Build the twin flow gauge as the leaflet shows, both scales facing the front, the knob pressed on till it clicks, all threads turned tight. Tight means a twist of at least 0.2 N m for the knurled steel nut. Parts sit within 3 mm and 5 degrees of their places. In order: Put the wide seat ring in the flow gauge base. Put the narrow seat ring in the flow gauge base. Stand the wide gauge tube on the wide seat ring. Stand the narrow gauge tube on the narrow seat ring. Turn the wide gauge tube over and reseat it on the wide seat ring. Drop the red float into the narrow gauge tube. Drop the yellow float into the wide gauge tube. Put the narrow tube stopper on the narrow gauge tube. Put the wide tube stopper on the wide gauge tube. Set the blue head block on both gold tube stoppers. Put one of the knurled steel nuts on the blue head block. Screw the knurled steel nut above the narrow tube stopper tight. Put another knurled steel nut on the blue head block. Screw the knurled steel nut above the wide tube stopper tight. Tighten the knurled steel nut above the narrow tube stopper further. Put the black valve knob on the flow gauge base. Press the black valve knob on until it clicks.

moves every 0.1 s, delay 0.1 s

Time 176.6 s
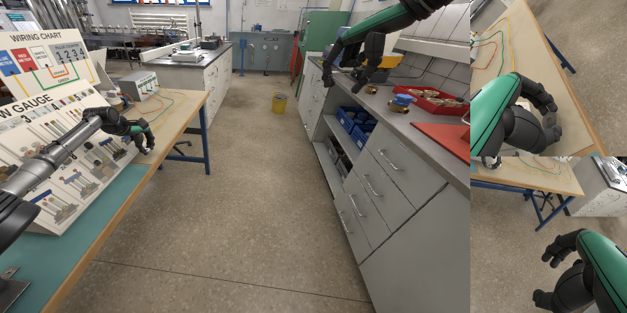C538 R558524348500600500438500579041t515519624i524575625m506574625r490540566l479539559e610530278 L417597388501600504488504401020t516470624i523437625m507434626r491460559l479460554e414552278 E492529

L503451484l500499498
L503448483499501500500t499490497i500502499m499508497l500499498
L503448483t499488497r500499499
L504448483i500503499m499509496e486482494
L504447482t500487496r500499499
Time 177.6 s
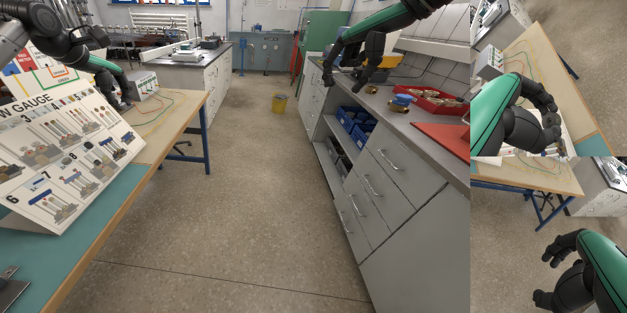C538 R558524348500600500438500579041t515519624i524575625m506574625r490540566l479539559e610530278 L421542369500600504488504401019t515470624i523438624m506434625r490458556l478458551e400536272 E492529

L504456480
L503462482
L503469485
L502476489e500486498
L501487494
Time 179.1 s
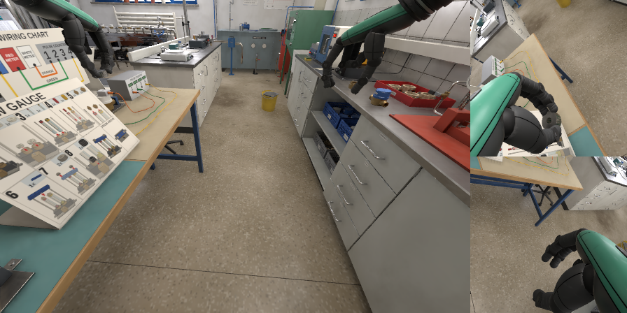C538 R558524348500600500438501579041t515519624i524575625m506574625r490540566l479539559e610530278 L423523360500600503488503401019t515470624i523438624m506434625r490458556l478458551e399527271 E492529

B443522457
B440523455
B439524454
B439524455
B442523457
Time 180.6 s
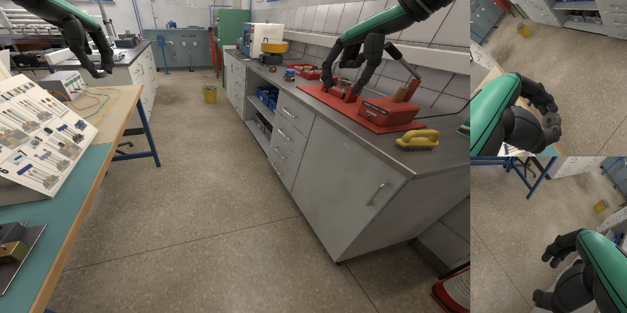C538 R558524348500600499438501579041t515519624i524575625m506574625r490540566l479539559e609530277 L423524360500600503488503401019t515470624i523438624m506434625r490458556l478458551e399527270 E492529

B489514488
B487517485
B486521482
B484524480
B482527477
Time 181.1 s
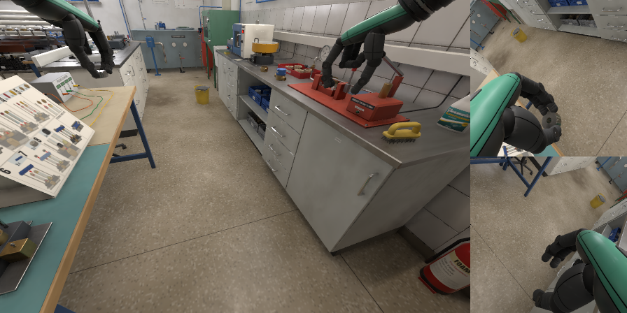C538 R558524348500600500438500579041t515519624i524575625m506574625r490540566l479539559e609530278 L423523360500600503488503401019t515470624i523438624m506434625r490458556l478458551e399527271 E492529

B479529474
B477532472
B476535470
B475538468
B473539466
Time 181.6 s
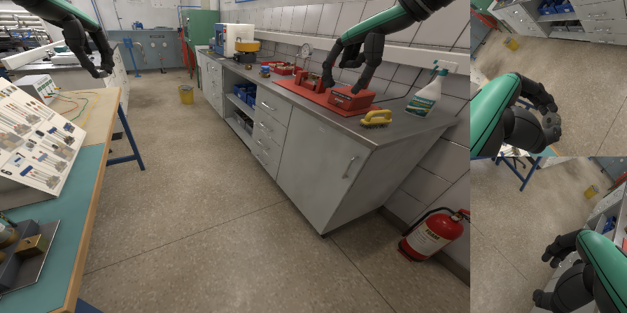C538 R558524348500600500438500579041t515519624i524575625m506574625r490540566l479539559e609530278 L423523360500600503488503401019t515470624i523438624m506434625r490458556l478458551e399528271 E492529

B471541465
B470543463
B469545461
B468547460
B468548460
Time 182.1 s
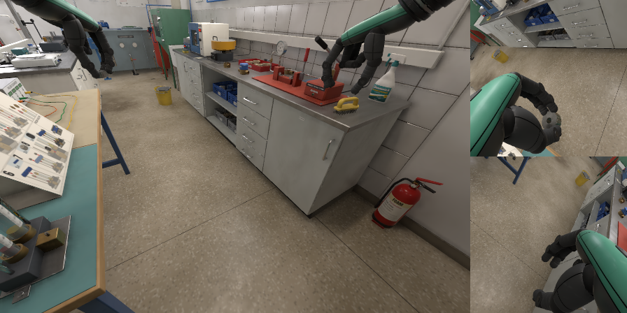C538 R558524348500600500438500579041t515519624i524575625m506574625r490540566l479539559e609530278 L423523360500600503488503401019t515470624i523438624m506434625r490458556l478458551e399528271 E492529

B467548459
B467549458
B466550457
B466550457
B466550458
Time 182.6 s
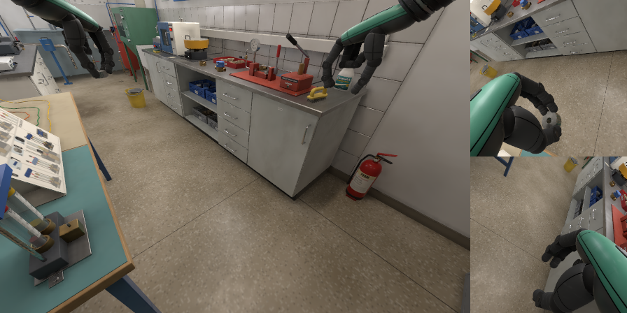C538 R558524348500600500438500579041t515519624i524575625m506574625r490540566l479539559e610530278 L423523360500600503488503401019t515470624i523438624m506434625r490458556l478458551e399528271 E492529

B466550458
B466550458
B467549458
B468548459
B468547460
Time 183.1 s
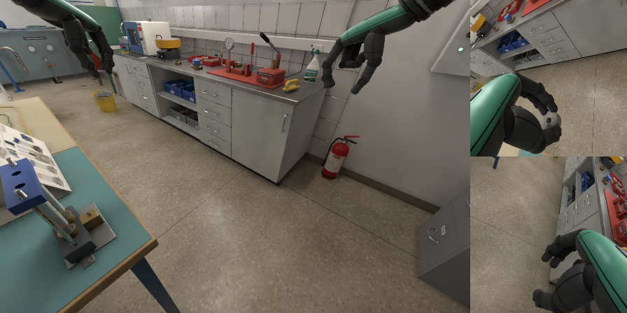C537 R558524348500600500438500579041t515519624i524575625m506574625r490540566l479539559e610530278 L423523360500600504488504401019t515470624i523438624m506434625r490458556l478458551e399528271 E492529

B469545461
B470544462
B471542464
B472540466
B474538468
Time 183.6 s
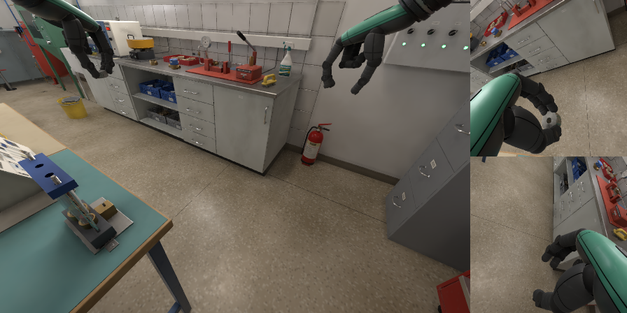C537 R558524348500600500438500579041t515519624i524575625m506574625r490540566l479539559e610530278 L423523360500600504488504401019t515470624i523438624m506434625r490458556l478458551e399528271 E492529

B475536469
B477533471
B479530474
B481528476
B482525478
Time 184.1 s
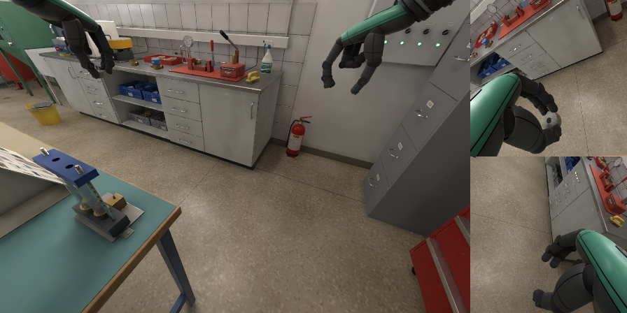C537 R558524348500600500438500579041t515519624i524575625m506574625r490540566l479539559e610530278 L423523360500600504488504401019t515470624i523438624m506434625r490458556l478458551e399528271 E492529

B484522481
B487519484
B489516487
B491512490
B493509492
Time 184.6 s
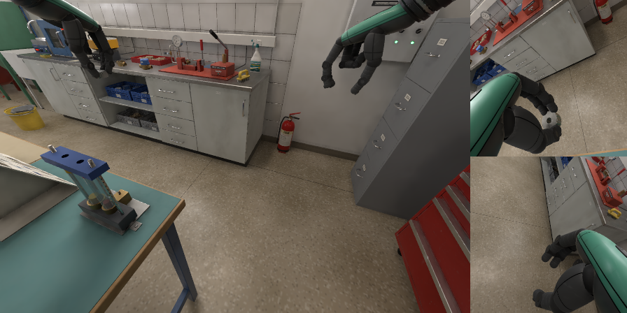C538 R558524348500600500438500579041t515519624i524575625m506574625r490540566l479539559e610530278 L423523360500600504488504401019t515470624i523438624m506434625r490458556l478458551e400528271 E492529

B496506495
hold
hold
hold
hold
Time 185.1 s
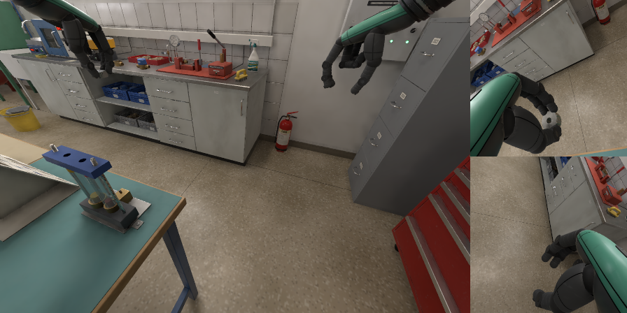C538 R558524348500600500438500579041t515519624i524575625m506574625r490540566l479539559e610530278 L423523360500600503488503401019t515470624i523438624m506434625r490458556l478458551e399528271 E492529

hold
E501500
E514500
E541500
E575500
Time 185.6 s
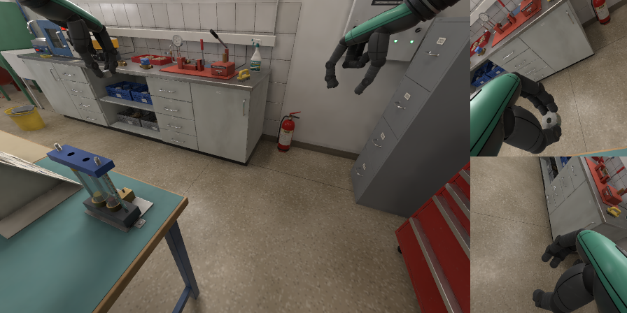C538 R565524345500600500443500582041t515519624i524575625m506574625r490540566l479539559e613530272 L430523364500600503483503402019t515470624i523438624m506434625r490458556l478458551e402528276 E495529

E607500
E629500
E638500
E633500
E614500
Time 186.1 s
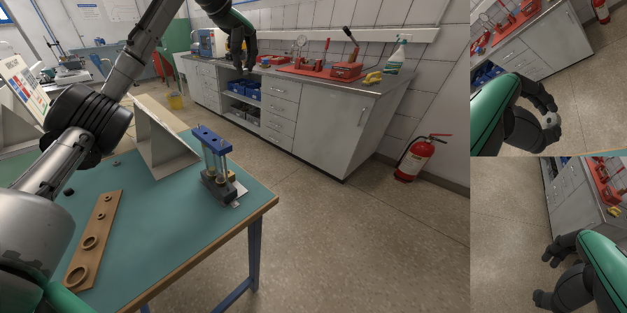C536 R624524282500600500503500600041t515519624i524575625m506574625r490540566l479539559e618531195 L527524378502600503427503432019t515470624i523438624m506434625r490458556l478458551e452528325 E532529

E584500
hold
hold
hold
hold
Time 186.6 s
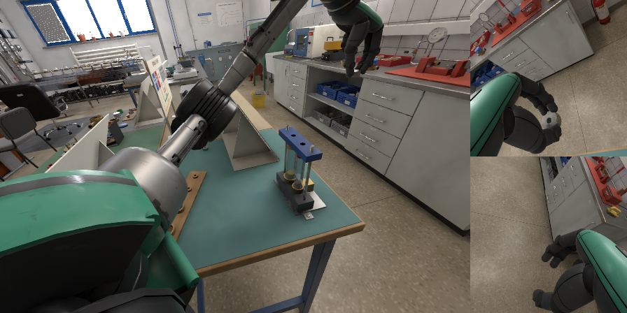C534 R635525244500600500532500595041t515519624i524575625m506574625r490540566l479539559e605532162 L570525363503600502411503455019t515470624i523438624m506434625r490458556l478458551e483529334 E549529

hold
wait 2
L491504491500502500500
L481509482500504500500
L473513475500506500500
L470515471500507500500
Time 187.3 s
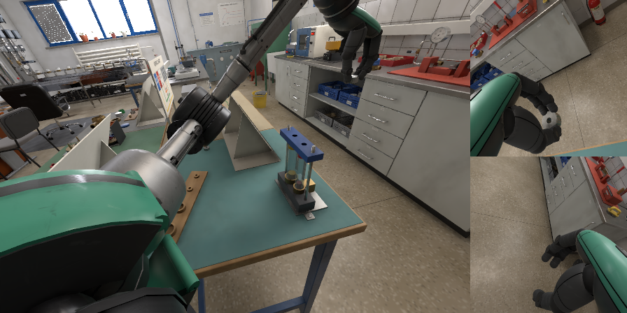C534 R635525244500600500532500595041t515519624i524575625m506574625r490540566l479539559e604532162 L563528357503600502408504460019t515470624i523438624m506434625r490458556l478458551e475534336 E549529

L468516469500508500500
L468516469499508500500
L469516470499508500500
L471515471499507501500e464508499
L474513474499506501500
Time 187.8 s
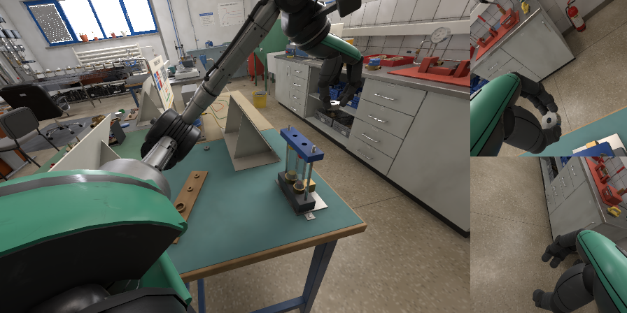C534 R635525244500600500532500595041t515519624i524575625m506574625r490540566l479539559e604532162 L547537341504600502404505473019t515470624i523438624m506434625r490458556l478458551e456542338 E549529

L478512478499505500500
L485513485499504500500
L491514492
L496509496
L499503498500501500500
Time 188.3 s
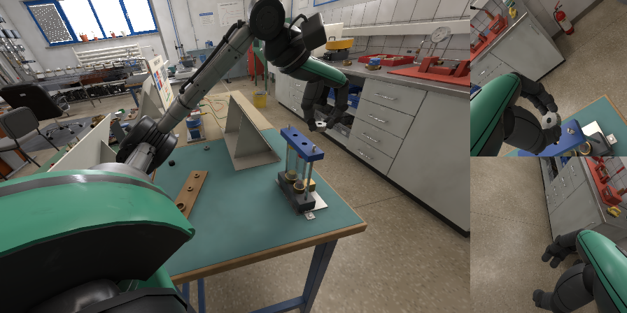C534 R635525244500600500532500595041t515519624i524575625m506574625r490540566l479539559e604531162 L540543334504600501402504478019t515470624i523438624m506434625r490458556l478458551e445544336 E549529

hold
hold
L498506499499500501500
L496514499
L497516499
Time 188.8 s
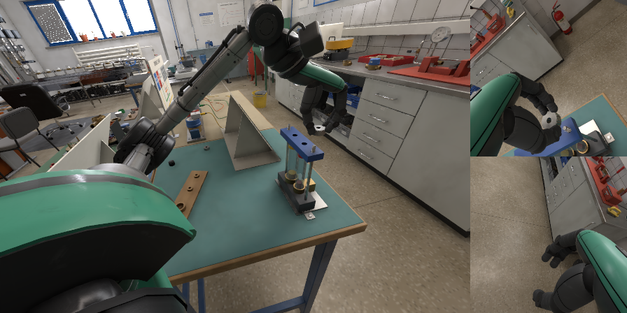C534 R635525244500600500532500595041t515519624i524575625m506574625r490540566l479539559e604531162 L539546333503600500402503479019t515470624i523438624m506434625r490458556l478458551e443545335 E549529

L498513499
L499507499
hold
hold
hold
L499502500
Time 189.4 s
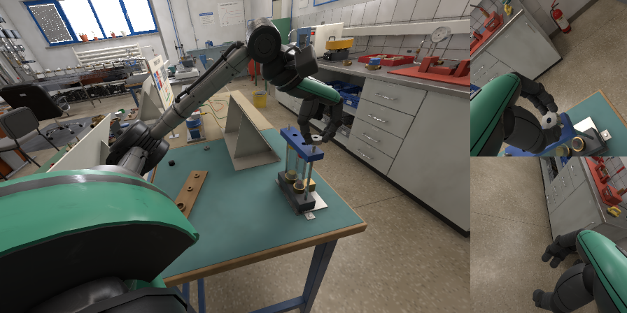C534 R635525244500600500532500595041t515519624i524575625m506574625r490540566l479539559e604531162 L538550333503600500402503479019t515470624i523438624m506434625r490458556l478458551e440545334 E549529

L499504500501499499500
L500505500
L500504499
L500505500
L500505500
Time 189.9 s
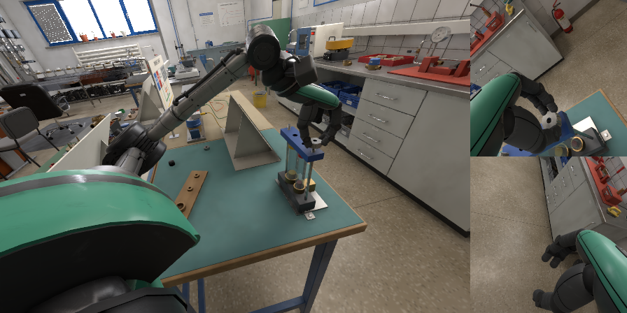C534 R635525244500600500532500595041t515519624i524575625m506574625r490540566l479539559e604531162 L538553333504600501402504478019t515470624i523438624m506434625r490458556l478458551e438545334 E549529

L500505500
L500505500
L500506500
L500505500
L500499500t499489497m500509497r500499500
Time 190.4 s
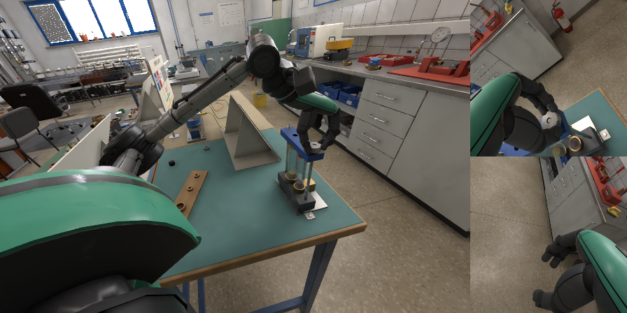C534 R635525244500600500532500595041t515519624i524575625m506574625r490540566l479539559e605531162 L539555333505600501402505478019t515470624i523438624m506435625r490458556l478458551e437546334 E549529

Lt499488497
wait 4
L500500501t499492498i500501500m499506498
Lt500498500m500501500
Lt500501500i500499500m500499500
Lt500501500i500498500m500498500
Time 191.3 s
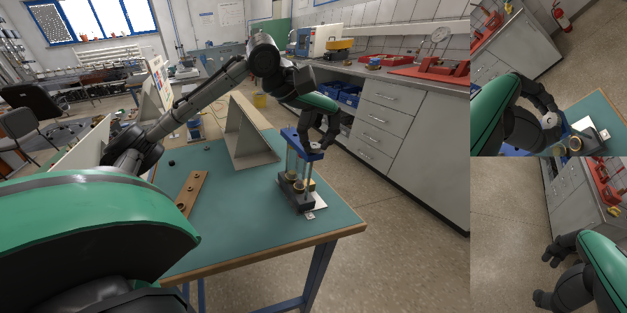C534 R635525244500600500532500595041t515519624i524575625m506574625r490540566l479539559e604531162 L538555333504600501402504478021t515472625i524438624m507434626r490457556l478458551e437546334 E549529

Lt500502500i500497500m500498500
Lt500502500i500497500m500497500
Lt500503500i500497500m500497500
Li500499500
Lt500502500i500498501r500501502l500501502
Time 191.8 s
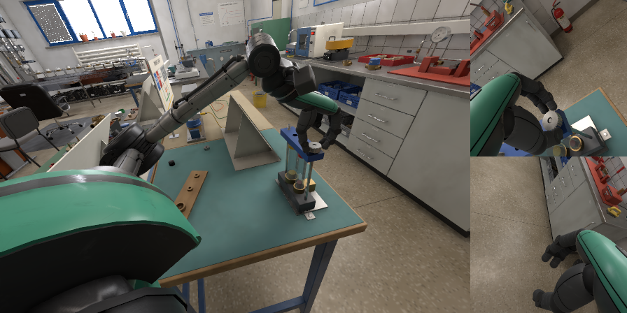C534 R635525244500600500532500595041t515519624i524575625m506574625r490540566l479539559e604531162 L538555333504600501402504478029t515475625i524434624m507430626r490457556l478458551e437546333 E549529

Li500498501r500500504l500501503
Li500497501r500501504l501503504
L499500502500500501500i500498500r500503504l501501505
L499500504r500503504l500500503
L499500506r500502504l500500503
L498500510m500501499r500500502
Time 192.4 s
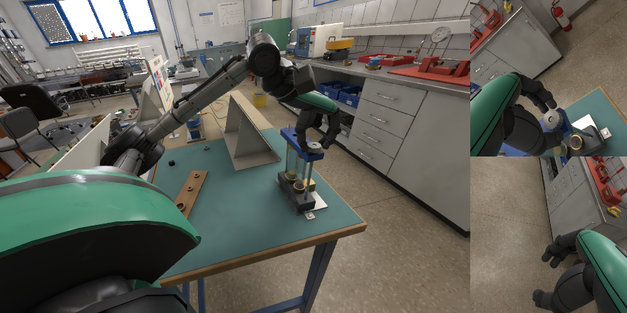C534 R635525244500600500532500595041t515519624i524575625m506574625r490540566l479539559e604531162 L538555334503600501402503479031t515476625i524431625m507430626r490460563l479460557e438546334 E549529

L496500515r500500502l500500502
L496500517l500500501
L497500511
Lr500499501
hold
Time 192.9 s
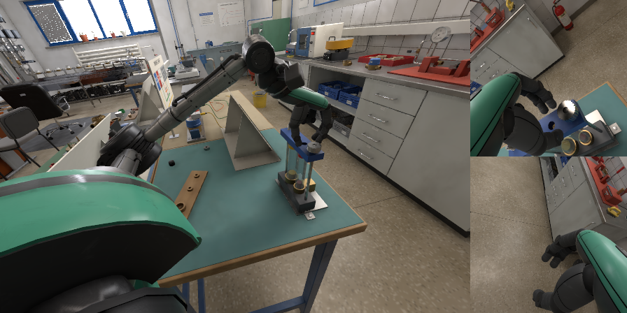C534 R635525244500600500532500595041t515519624i524575625m506574625r490540566l479539559e604531162 L537555340503600501402503479030t515476625i524431625m507431625r490461565l478461559e436545333 E549529

hold
L493499501
L487499502
L491499494
L500499485
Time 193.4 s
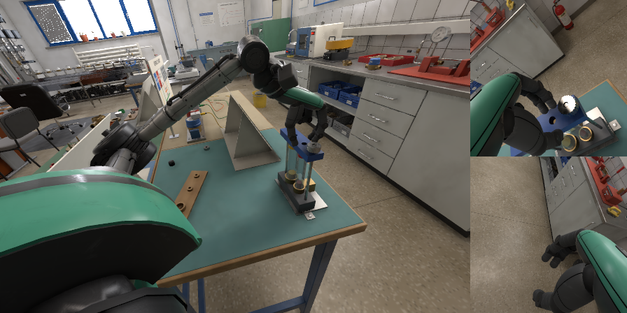C534 R635525244500600500532500595041t515519624i524575625m506574625r490540566l479539559e604531162 L534555341503600501402503478030t515476625i524431625m507431625r490460566l478461559e432544332 E549529

L505500481
L506500477
L504500474
L502499475i501508499
L502499476i500506499
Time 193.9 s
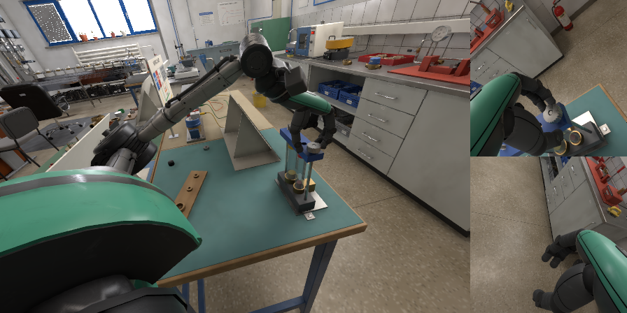C534 R635525244500600499532501595041t515519624i524575625m506574625r490540566l479539559e604531162 L536555331504600501403504478035t515476625i524429625m506424626r490460566l478461559e434545332 E549529

L504500481i500501500m500508499
L516500495i500499500
L525500509m500501500
L518500518m500499500
L503500520
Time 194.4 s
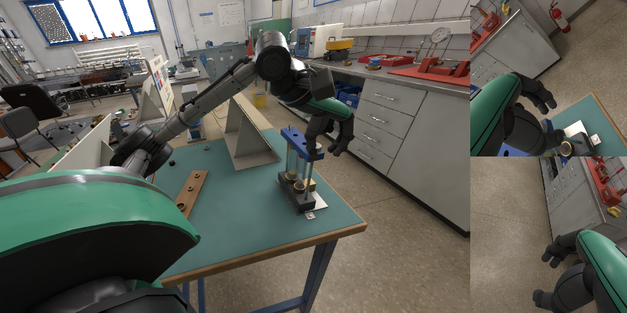C534 R635525244500600500532500595041t515519624i524575625m506574625r490540566l479539559e604531162 L543555328503600501402503479030t515476625i524431625m506431625r490460566l478461559e445548335 E549529

L495499520
L493499521
L494500524t491499499
L493500526t489497499
L483501519t488490498
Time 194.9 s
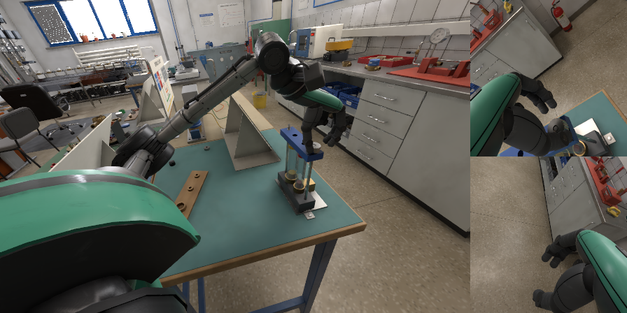C534 R635525244500600500532500595041t515519624i524575625m506574625r490540566l479539559e605532163 L541555339503600501402503478039t520484625i524431625m506430625r490460566l478461559e442548335 E549529

L474501506t495494499
L481499491t499498500
L495499482t502500500
L503500480
L506501477
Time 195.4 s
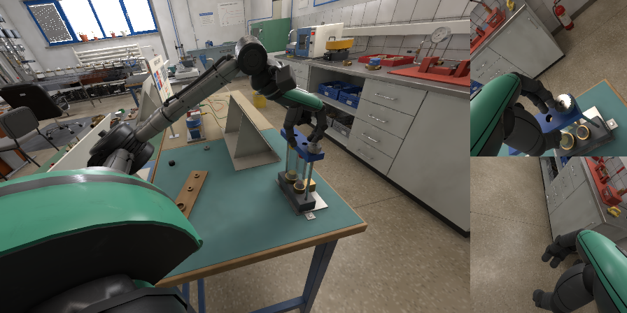C534 R635525244500600500532500595041t515519624i524575625m506574625r490540566l479539559e605531162 L534555338504600502403504478032t514475624i523426626m506430625r490460566l478461559e433544332 E549529

L505500475t501501501i501507500
L503499476i500509499
L502499476e506499502
L504500480i500501500m500508498
L515500495i500499500
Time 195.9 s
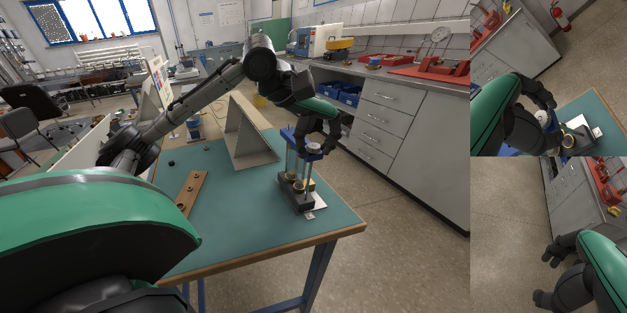C534 R635525244500600500532500595041t515519624i524575625m506574625r490540566l479539559e604531162 L537555326503600501402504478031t515477625i524432625m506429626r490460566l478461559e437545333 E549529

L525501510m500501500
L518500518i500499500m500499500
L504500520
L495499520m500499500
L493499521t497499499
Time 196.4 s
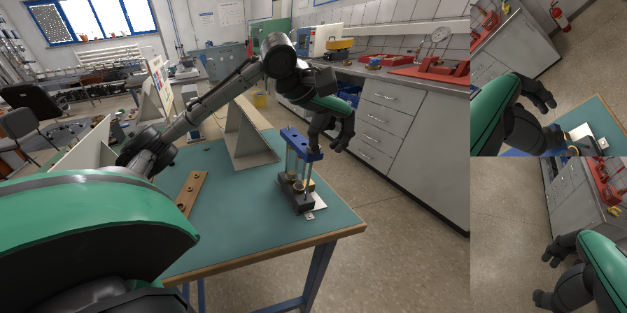C534 R635525244500600500532500595041t515519624i524575625m506574625r490540566l479539559e604532162 L543556332503600500402503479032t521477625i524431625m506430625r490460566l478461559e443548335 E549529

L494499524t491498499
L493500525t489495499
L483501518t488489498
L474501505t496495499
L481499492t500499500
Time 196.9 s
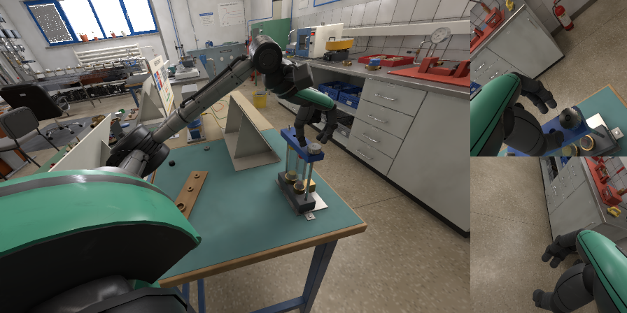C535 R635525244500600499532501595041t515519624i524575625m506574625r490540566l479539559e604532161 L537556341503600501402503478030t513476624i524431625m506430625r490460566l478461559e434545332 E549529

L495498482t503501500
L503500480
L506501478t501501500
L505500475i501508499
L503499475i500509499
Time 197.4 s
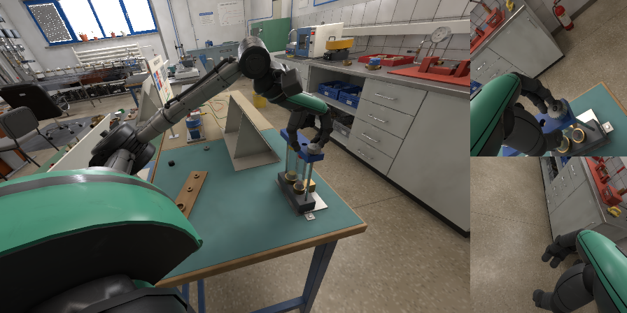C535 R635525244500600499532501595041t515519624i524575625m506574625r490540566l479539559e604532161 L535556333503600501403504478035t515476624i524425626m506428626r490460566l478461559e434545332 E549529

L502499476i500506499m501505499
L504500481i500501500m500508499
L515500495i500498500
L525500509m500501500
L518500518m500499500
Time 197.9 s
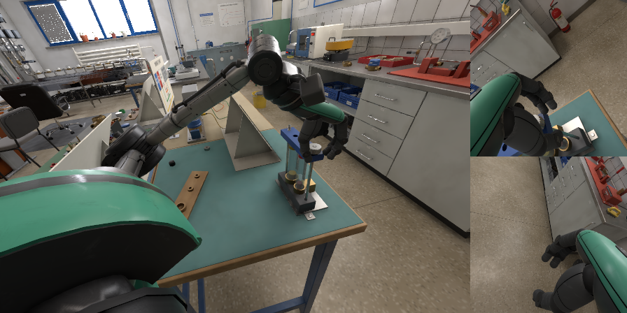C534 R635525244500600500532500595041t515519624i524575625m506574625r490540566l479539559e605532162 L541556326504600501402504478030t515477624i524431625m506432625r490460566l478461559e444549335 E549529

L504500520
L495499520
L493499521t497499500
L494500524t492498500
L494501525
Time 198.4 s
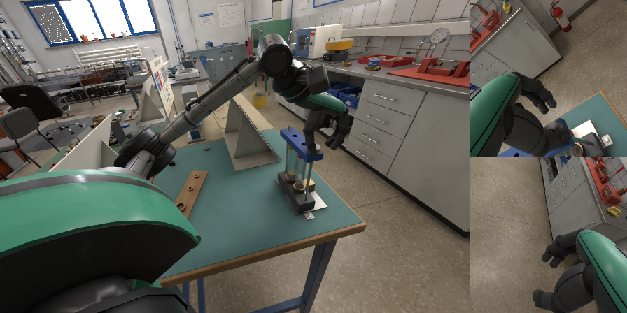C534 R635525244500600500532500595041t515519624i524575625m506574625r490540566l479539559e605532163 L542556336503600501402503478039t524484625i524430625m506430625r490460566l478461559e443549335 E549529

L491501516t489489499
L487500503t497494499
L489499496t501499500
hold
hold
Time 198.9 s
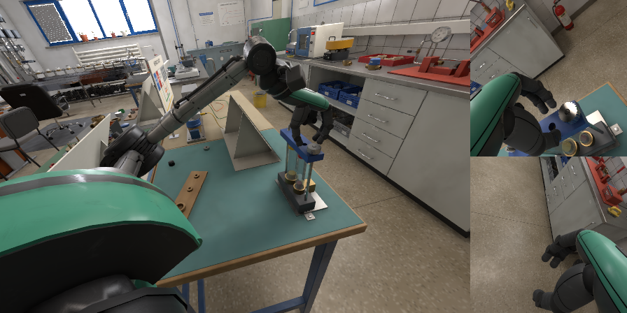C534 R635525244500600500532500595041t515519624i524575625m506574625r490540566l479539559e604532162 L537556340503600501402504478030t513475624i524430625m506430625r490460566l478461559e437547333 E549529

Lt501501500
hold
hold
L491499502
L485499504
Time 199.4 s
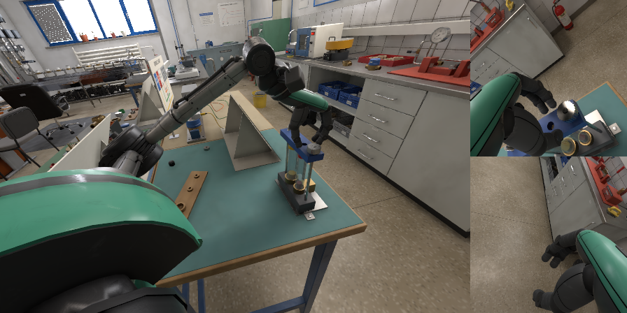C534 R635525244500600500532500595041t515519624i524575625m506574625r490540566l479539559e604532162 L537556340503600501402503479031t515476624i524430625m506430625r490460566l478461559e435546333 E549529

L490500496
L499500486
L504500481
L505500477499501500500
L504500474i501506500e505499502
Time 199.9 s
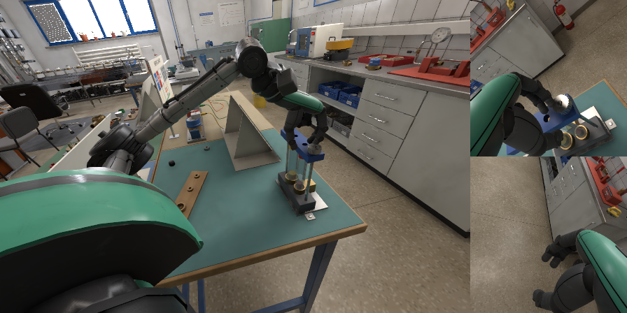C535 R635525244500600499532501595041t515519624i524575625m506574625r490540566l479539559e604531161 L534556336504600501403504478034t515476624i523423626m506430625r490460566l478461559e433545331 E549529

L503499475i501510499
L502499475i500509499
L504499480i500502500m501509498
L515500495i500499500m500507498
L525501509m500502499
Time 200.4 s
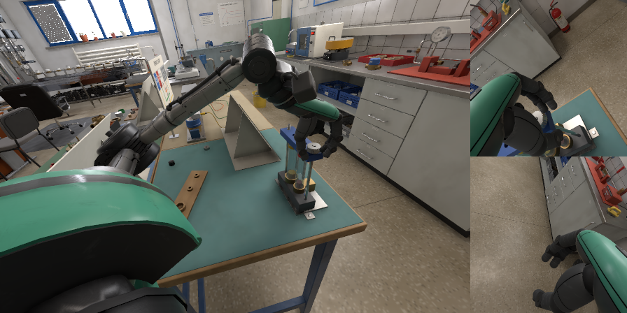C534 R635525244500600500532500595041t515519624i524575625m506574625r490540566l479539559e605531162 L537555325504600501402504479030t515476624i524432625m506430625r490460566l478461559e439546334 E549529

L519501518i500498500m500499500
L505500520
L495499520
L493499521
L494499525t491498500
